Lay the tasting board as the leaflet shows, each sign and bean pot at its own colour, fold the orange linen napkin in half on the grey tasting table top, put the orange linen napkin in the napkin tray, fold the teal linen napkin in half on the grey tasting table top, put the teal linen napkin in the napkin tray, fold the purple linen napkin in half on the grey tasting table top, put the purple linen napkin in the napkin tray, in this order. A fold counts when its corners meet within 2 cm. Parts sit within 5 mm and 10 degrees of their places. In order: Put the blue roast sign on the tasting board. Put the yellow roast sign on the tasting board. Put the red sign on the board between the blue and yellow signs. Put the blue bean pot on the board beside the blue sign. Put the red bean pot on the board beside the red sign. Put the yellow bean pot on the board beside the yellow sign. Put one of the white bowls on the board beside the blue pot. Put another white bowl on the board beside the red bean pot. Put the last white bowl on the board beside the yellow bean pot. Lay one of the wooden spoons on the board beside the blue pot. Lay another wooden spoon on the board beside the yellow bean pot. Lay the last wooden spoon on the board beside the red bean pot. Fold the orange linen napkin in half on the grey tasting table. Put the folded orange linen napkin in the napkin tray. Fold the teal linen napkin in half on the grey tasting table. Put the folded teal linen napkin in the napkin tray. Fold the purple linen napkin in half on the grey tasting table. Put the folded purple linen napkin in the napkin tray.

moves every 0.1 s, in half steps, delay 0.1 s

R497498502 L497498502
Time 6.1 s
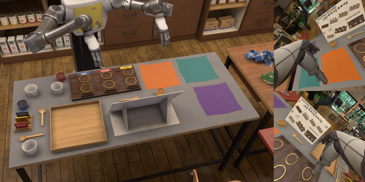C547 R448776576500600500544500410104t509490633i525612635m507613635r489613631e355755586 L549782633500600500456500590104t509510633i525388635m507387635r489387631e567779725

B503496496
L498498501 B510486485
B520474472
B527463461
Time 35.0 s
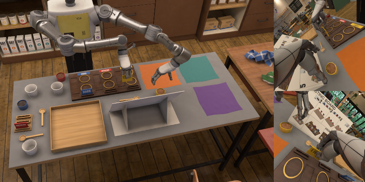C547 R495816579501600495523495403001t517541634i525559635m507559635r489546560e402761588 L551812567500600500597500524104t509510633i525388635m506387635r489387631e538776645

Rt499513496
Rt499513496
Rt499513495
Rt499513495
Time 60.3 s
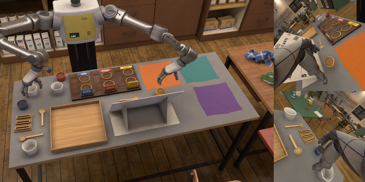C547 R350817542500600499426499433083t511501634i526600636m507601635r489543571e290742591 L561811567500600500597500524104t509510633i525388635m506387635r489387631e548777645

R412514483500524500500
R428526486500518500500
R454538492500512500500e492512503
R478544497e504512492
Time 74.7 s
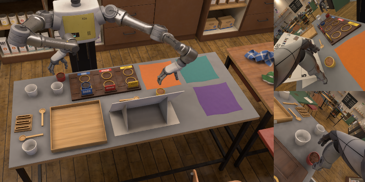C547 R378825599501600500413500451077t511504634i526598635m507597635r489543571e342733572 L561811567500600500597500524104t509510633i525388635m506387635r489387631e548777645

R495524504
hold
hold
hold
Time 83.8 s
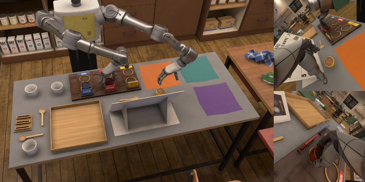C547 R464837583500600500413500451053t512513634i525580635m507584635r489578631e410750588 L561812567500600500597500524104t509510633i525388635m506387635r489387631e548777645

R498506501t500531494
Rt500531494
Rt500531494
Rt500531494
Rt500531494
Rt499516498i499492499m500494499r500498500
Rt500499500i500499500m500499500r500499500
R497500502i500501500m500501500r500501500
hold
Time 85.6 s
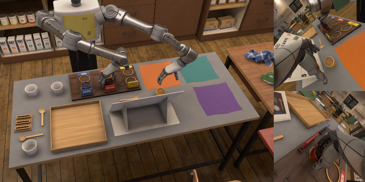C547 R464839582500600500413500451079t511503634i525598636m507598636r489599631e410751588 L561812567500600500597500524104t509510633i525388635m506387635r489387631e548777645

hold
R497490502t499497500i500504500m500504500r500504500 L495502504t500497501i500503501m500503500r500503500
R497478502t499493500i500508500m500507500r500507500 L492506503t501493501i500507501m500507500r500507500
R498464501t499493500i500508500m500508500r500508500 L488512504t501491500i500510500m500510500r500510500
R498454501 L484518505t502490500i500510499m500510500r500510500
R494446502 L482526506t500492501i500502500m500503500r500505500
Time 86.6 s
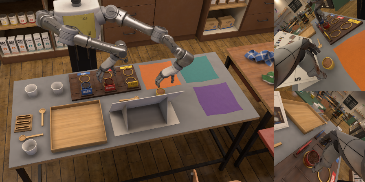C547 R461824582500600499413500450096t510495634i525607636m507607636r489608631e405741587 L557820568500600500597500524082t511498634i525400636m506399635r489399631e549783649

R399494488501486502500 L481532504t500501500i500499500m500501500r500501500
R396500487501484502500 L485530504t499505499i500497500m500499500
R396500487501486502500 L488528504
R394498489501486502500e412476478 L490524503
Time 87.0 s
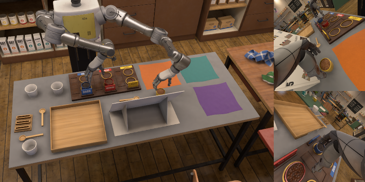C547 R444822580501600499418501443096t510495634i525607636m507607636r489608631e388733579 L553826568500600500597500524078t511496634i525401635m506402635r489401631e549787651

R393498490501486502500e411476484 L490524503
R394498489501486502500e409480488 L492522503
R393500487500486503500 L495518504
R394500489500486503500 L497516502
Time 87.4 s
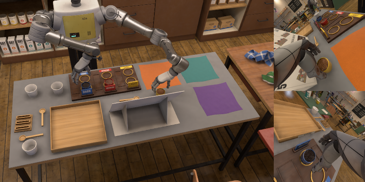C547 R422821577501600500424501434096t510495634i525607636m507607636r489608631e367728575 L552832568500600500597500524079t511497634i525401635m506401635r489401631e549790652

R396500490501486502500 L497516502
R396500487501486502500 L497514502
R396498487501486502500 L497514502
R404498491500486503500e403488520 L497514502
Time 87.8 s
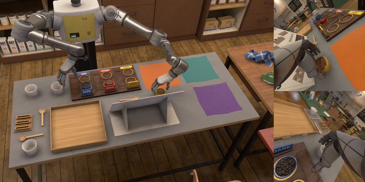C547 R397822573501600500433501426096t510495634i525607636m507607636r489608631e345725575 L551837568500600500597500524079t511497634i525401635m506401635r489401631e549792652

R417500492498488501500e417492522 L498514501
R441514494498492501500e444504512 L500514503
R462528496501496502500 L498514501
R483530498 L498512501
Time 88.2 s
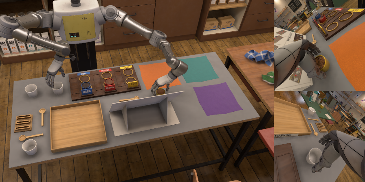C547 R380823571501600500440500420096t510495634i525607636m507607636r489608631e327724579 L551840568500600500597500524079t511497634i525401635m506401635r489401631e548794652

R493522500 L498508501
hold
R498502504 L497500502
hold
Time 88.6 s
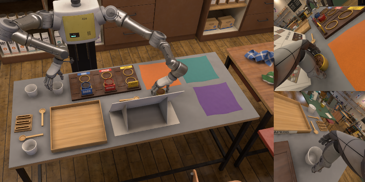C547 R378828570500600501440500420096t510495634i525607636m507607636r489608631e326727578 L551843568500600500597500524079t511497634i525401635m506401635r489401631e548795652

hold
Lt500497500i500502500m500502500r500502500
Lt501494500i500505500m500505500r500505500
Lt501494500i500505500m500505500r500505500
Lt501495500i500505500m500505500r500505500
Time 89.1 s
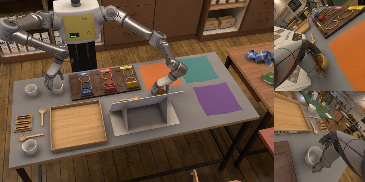C547 R378828570500600500440500420096t510495634i525607636m507607636r489608631e326727578 L551843568500600500597500524074t511494634i525404635m506404635r489403631e548795652

Lt501495500i500505500m500505500r500505500
Lt501495500i500505500m500505500r500505500
Lt501495500i500505500m500505500r500505500
Lt500501500i500505500m500505500r500505500
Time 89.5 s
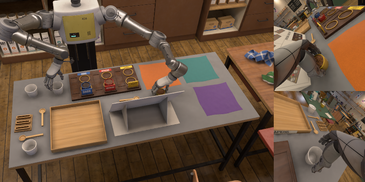C547 R378828571500600500440500420096t510495634i525607636m507607636r489608631e326727578 L551843568500600500597500524061t512488634i525410635m506410635r489410631e548795652

Li500505500m500505500r500505500
Li500505500m501500500r500505500
Li500505500m500499500r500505500
Li500505500r500505500
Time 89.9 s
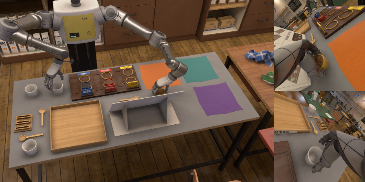C547 R378828571500600500440500420096t510495634i525607636m507607636r489608631e326727578 L551843568500600500597500524058t512489634i525417635m507414636r489416631e548795652

Lt500492500i500503499m500503499r500503500
Lt501481499i499508499m500506499
Lt502470495i499513497m500509498r500504499
Lt502470495i499515497r500505499
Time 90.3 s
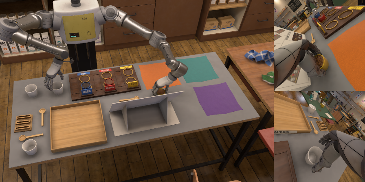C547 R378828571500600500440500420096t510495634i525607636m507607636r489608631e326727578 L551843568500600500597500524056t512488634i525419635m507414635r489420631e548795652

L497496502t502469494i499517496m500510498
Lt502470494
Lt502470494
Lt502469494i498516497
Lt502469494
Lt502469494
Lt502470494
Lt502470494
Lt502469494
L497494502t502470494
Lt502470494
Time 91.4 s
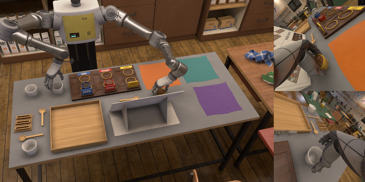C547 R378828571500600500440500420096t510495634i525607636m507607636r489608631e326727578 L551843568500600500597500524053t513486634i525419635m507415635r489420631e548795652

Lt502470494
Lt502470494
L498492501t502470494
L498484501t502470494
L497472502t502470494
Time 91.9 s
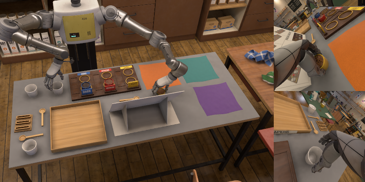C547 R378828571500600500440500420096t510495634i525607636m507607636r489608631e326727578 L551842568500600500597500524053t513486634i525419635m507415635r489420631e548795652

L497458502t502470494
L492448509t502470494
L482444523t502470494e515476521
L471452544t502470494
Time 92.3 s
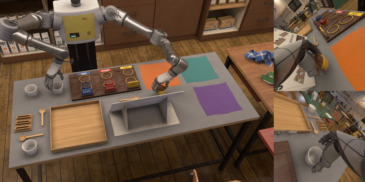C547 R378828570500600500440500420096t510495634i525607636m507607636r489608631e326727578 L550833569500600500597500524053t513486634i525419635m507415635r489420631e549792653

L457470569t502470494
L446486582t501470494
L442492586t501470494
L437492579t501470494
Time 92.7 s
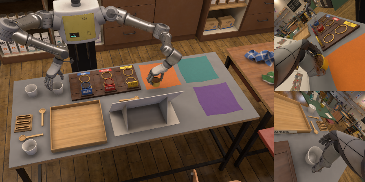C547 R378828571500600500440500420096t510495634i525607636m507607636r489608631e326727578 L541828583501600500597499524053t513486634i525419635m507415635r489420631e555790669

L430494570t501470494
L424496556t501470494
L418498541t501470494e504494529
L415498523t501470494e500500507
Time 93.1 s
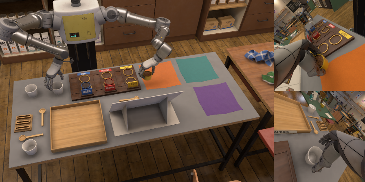C547 R378828571500600500440500420096t510495634i525607636m507607636r489608631e326727578 L527827596501600500597499524053t513486634i525419635m507415635r489420631e558787684

L415498506t501470494e496512485
L418500496t501470494e494520475
L421500494t501470494
R498498501 L434506494t501470494
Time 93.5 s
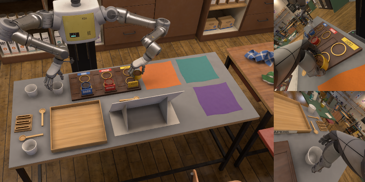C547 R378828570500600500440500420096t510495634i525607636m507607636r489608631e326727578 L511828597501600500597499524053t513486634i525419635m507415635r489420631e558788683

L452516496t501470494
L472522499t501470494
L487520502t501470494
L497514502t501470494
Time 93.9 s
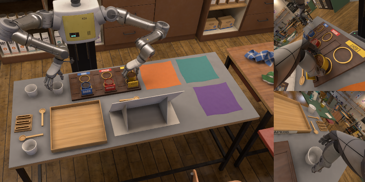C547 R378828570500600500440500420096t510495634i525607636m507607636r489608631e326727577 L501832596500600500597500524053t513486634i525419635m507415635r489420631e557793679

L498504501t501470494
Lt501470494
Lt501470494
Lt501470494
L498500501t501470494
L498504501t501470494
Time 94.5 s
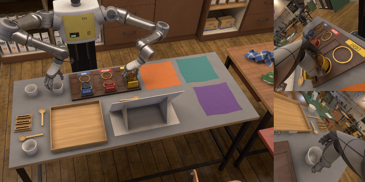C547 R378828570500600500440500420096t510495634i525607636m507607636r489608631e326727578 L501833596500600500597500524053t513486634i525419635m507415635r489420631e556794679

L498508501t501470494
L497508500t501470494
L497510500t501470494
L498510501t501470494
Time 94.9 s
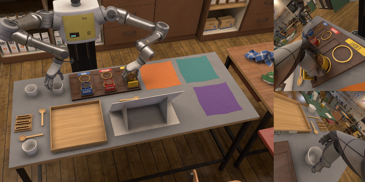C547 R378828570500600500440500420096t510495634i525607636m507607636r489608631e326727578 L501835595500600500597500524053t513486634i525419635m507415635r489420631e556795679

L498510501t501470494
L498508501t501470494
L497506502t501470494
Lt501470494
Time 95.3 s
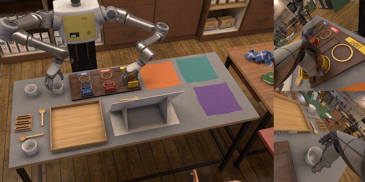C547 R378828570500600500440500420096t510495634i525607636m507607636r489608631e326727578 L501838595500600500597500524053t513486634i525419635m507415635r489420631e556796679

Lt501470494
Lt500470494
Lt500470494r501505499
Lt500484498i499508498m500505499r500502500
Lt500499500i500501500m500501500r499500500
Lt500501500i500499500m500499500r500499500
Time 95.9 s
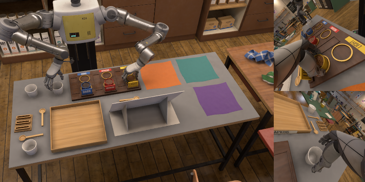C547 R378828570500600500440500420096t510495634i525607636m507607636r489608631e326727578 L501838595500600500597500524053t512487634i525419635m507415635r489420631e556797679

hold
L498498501i500499500m500499500r500499500
Lt500500499i500499500m500499500r500498500
Lt499504500i500495500m500495500r500495500
Lt499506500i500489500m500492500r500488500
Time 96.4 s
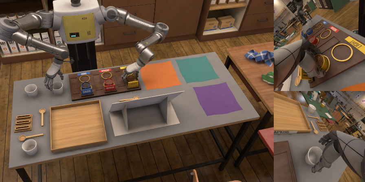C547 R378828570500600500440500420096t510495634i525607636m507607636r489608631e326727578 L501838595500600500597500524058t512489634i526417635m507413635r489418631e556797679

Lt499508500i499487500m500490500r500486500
Lt499505500i499490500m500492500r500488500
Lt500502500m500496500
hold
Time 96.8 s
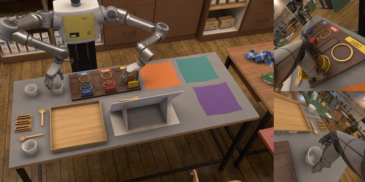C547 R378828570500600500440500420096t510495634i525607636m507607636r489608631e326727578 L501838595500600500597500524079t511497634i525402636m507402635r489402632e556797679

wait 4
L500498503
hold
hold
hold
R498502501 L498492501
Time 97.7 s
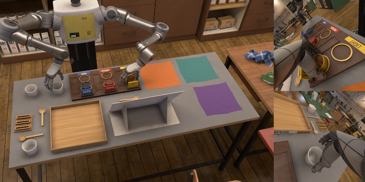C547 R378828570500600500440500420096t510495634i525607636m507607636r489608631e326727578 L501838595500600500597500524079t511497634i525402636m507401635r489401632e556797680

R498504501 L498482501
R497506502 L498466501
R497508502 L498454501
R498508501 L498448501
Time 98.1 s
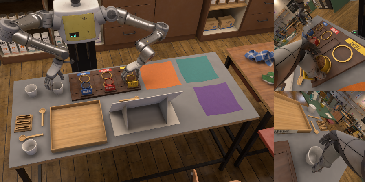C547 R378829570500600500440500420096t510495634i525607636m507607636r489608631e327728577 L501833595500600500597500524079t511497634i525402636m507401635r489401632e556795679

R498508501 L502444499
R498510501 L517444492500498500500
R497510502 L536448485
R498508501 L559464476500496500500
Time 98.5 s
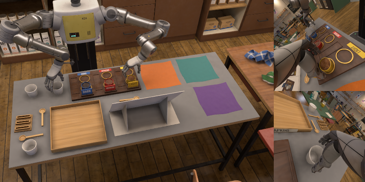C547 R378831570500600500440500420096t510495634i525607636m507607636r489608631e327729576 L503823595500600500597500524079t511497634i525402636m507401635r489401632e557789678

R498508501 L578476467500496500500
R498510501 L588484464502496499500
R498510501 L590484463502496499500
R498510501 L590484463499494498500
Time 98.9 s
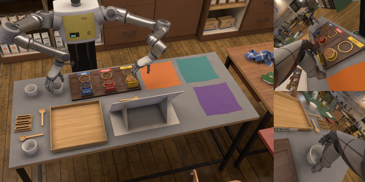C547 R378833570500600500440500420096t510495634i525607636m507607636r489608631e328731575 L518818588500600500596500527079t511497634i525402636m507401635r489401632e557786675

R497508502 L588484464499494498500
R498508504497500500500 L581486468500496497500
R498508501 L570488470500496497500
R498510501 L557488476
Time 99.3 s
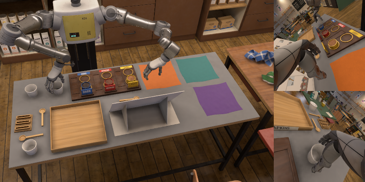C547 R378836571500600499440500420096t510495634i525607636m507607636r489608631e329732575 L539815580499600500595501530079t511497634i525402636m507401635r489401632e556784669

R497510502 L544490482
R497508502 L530494487500498497500
R497504502 L520496493
L508496497
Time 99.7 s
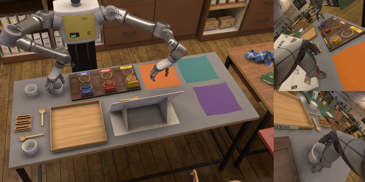C547 R378838570500600499440499420096t510495634i525607636m507607636r489608631e330734574 L548813576499600500595501532079t511497634i525402636m507401635r489401632e555783663

R498500501
hold
hold
Rt500501500i500499500m500499500r500499500
Rt501504500i500495500m500496500r500495500
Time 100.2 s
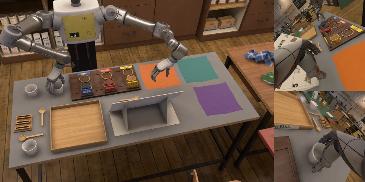C547 R378838570500600499440499420096t510495634i525607636m507607636r489608631e330734574 L549813576500600500595500532079t511497634i525402636m507401635r489401632e555783662

hold
Rt501504500i500496500m500496500r500495500
Rt501504500i500496500m500496500r500495500
Rt501504500i500496500m500496500r500495500
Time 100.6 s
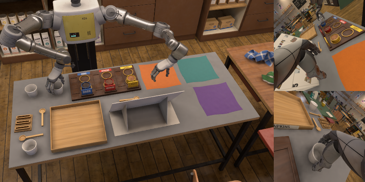C547 R378838570500600499440499420085t510500634i525601636m507603636r489602631e330734574 L549813576500600500595500532079t511497634i525402636m507401635r489401632e555783662

Rt501504500i500496500m500495500r500495500
Rt501504500i500496500m500495500r500495500
Rt501504500i500496500m500495500r500495500
Rt501504500i500496500m500495500r500495500
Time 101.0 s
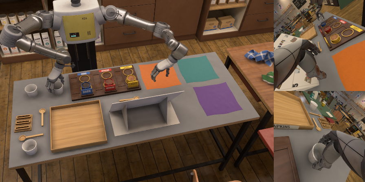C547 R378838570500600499440499420074t511506634i525596636m507596636r489595631e330734574 L549813576500600500595500532079t511497634i525402636m507401635r489401632e555783662

Rt501504500i500496500m500495500r500495500
Rt500499500i500496500m500495500r500495500
Ri500496500m500499500r500495500
Ri500495500r500495500
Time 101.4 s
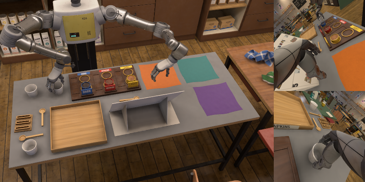C547 R378838570500600499440499420068t511507634i525591636m507592636r489589631e330734574 L549813576500600500595500532079t511497634i525402636m507401635r489401632e555783662

Ri500495500r500495500
Ri500495500r500500499
Rt500502500i500500499r500499500
Rt501511500i500497499m500497499
Rt501520499i499492499m500494499r500498500
Rt501525498i499487499m500493499r500496499
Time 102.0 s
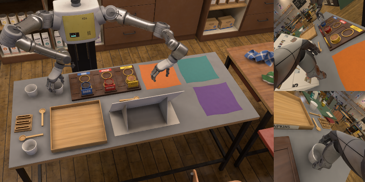C547 R378838570500600499440499420065t512507634i525587635m507591635r489586631e330734574 L549813576500600500595500532079t511497634i525402636m507401635r489401632e555783662

Rt501523498
Rt501525498i499485499m500491499
Rt501525497i499486498
Rt501525497m500492499
Rt501525497
Rt501525497
R497490502t501525497
R497482502t501525497
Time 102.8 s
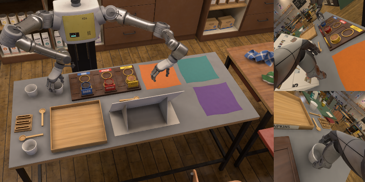C547 R378838570500600499440499420063t512508634i525585635m507590635r489586631e330734574 L549813576500600500595500532079t511497634i525402636m507401635r489401632e555783662

R498470501t501525497
R501458504t501525497
R508448511t501525497
R521450525502502499500t501525497e517466512
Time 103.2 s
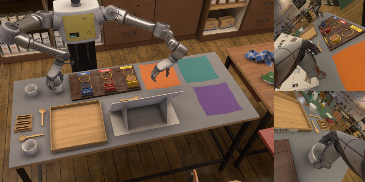C547 R379831571500600499440499420063t512508634i525585635m507590635r489586631e328730576 L549813576500600500595500532079t511497634i525402636m507401635r489401632e555783662

R541464542502506499500t501524498
R559478556500510500500t501524498
R567488560501510502500t501524498
R568492559503510500500t500524498
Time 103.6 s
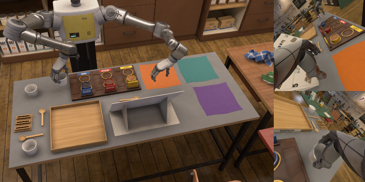C547 R388824580500600499436499423061t512509634i525583635m506589635r488586631e338725576 L549813576500600500595500532079t511497634i525402636m507401635r489401632e555783662

R571494555502510499500t500524498 L497496502
R570496548502510499500t500524498
R570498538502508499500t500524497i498489498e588506504
R570500530500506500500t500524497e582508506
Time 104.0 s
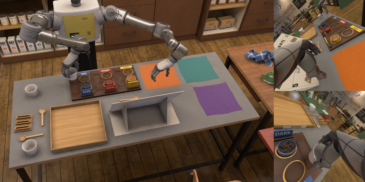C547 R402823590500600500432500427061t512509634i525583635m506589635r489586631e359727574 L549813576500600500595500532079t511497634i525402636m507401635r489401632e555783662

R568500524500504500500t500524497e573512508
R561502519502504499500t500524498
R545510514t500524498
R527520510500502497500t500524498
